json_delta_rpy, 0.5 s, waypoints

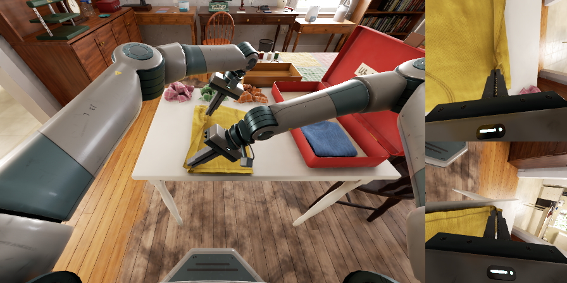R 438 67 34, 0 74 -68, 0 68 74, 5. L 695 14 45, 0 47 -88, 0 88 47, 3. Base. Head 0 48. Camera 135 -2 481, 67 0 -75, 0 -100 0

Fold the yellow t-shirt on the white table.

{"right": {"position": {"x": 0.1, "y": -3.2, "z": -3.9}, "rotation": {"roll": 2.7, "pitch": 0.1, "yaw": 0.0}, "grip": 0.05}, "left": {"position": {"x": 0.1, "y": -5.0, "z": -12.1}, "rotation": {"roll": 1.7, "pitch": 0.1, "yaw": 0.1}, "grip": 0.00}}
